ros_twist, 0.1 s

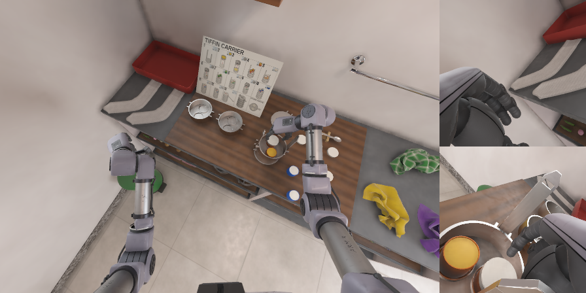R 533 -278 134, 0 -1 -100, 21 98 -1, 39, tips 15 9 124, 24 83 126, 5 44 74, -11 40 66, -27 37 59. L 499 379 175, 20 15 -97, -80 -55 -25, 32, tips 15 -23 124, 23 -71 125, 5 -70 125, -13 -70 122, -33 -71 109. Base. Camera 216 -2 856, 36 -1 -93, -3 -100 0

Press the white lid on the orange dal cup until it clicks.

right_twist: {linear: {x: 0.006, y: -0.087, z: 0.009}, angular: {x: -0.48, y: 0.07, z: 0.15}}
right_gripper: {position: 0.039}
right_thumb: {thumb_x: 0.000, thumb_y: 0.000, thumb_z: 0.000}
right_index: {index_x: 0.000, index_y: 0.000, index_z: 0.000}
right_middle: {middle_x: 0.000, middle_y: 0.000, middle_z: 0.000}
right_ring: {ring_x: 0.000, ring_y: 0.000, ring_z: 0.000}
right_little: {little_x: 0.000, little_y: 0.000, little_z: 0.000}
left_twist: {linear: {x: 0.000, y: 0.000, z: 0.000}, angular: {x: 0.00, y: 0.00, z: 0.00}}
left_gripper: {position: 0.032}
left_thumb: {thumb_x: 0.000, thumb_y: 0.000, thumb_z: 0.000}
left_index: {index_x: 0.000, index_y: 0.000, index_z: 0.000}
left_middle: {middle_x: 0.000, middle_y: 0.000, middle_z: 0.000}
left_ring: {ring_x: 0.000, ring_y: 0.000, ring_z: 0.000}
left_little: {little_x: 0.000, little_y: 0.000, little_z: 0.000}
cmd_vel: {linear: {x: 0.000, y: 0.000}, angular: {z: 0.00}}
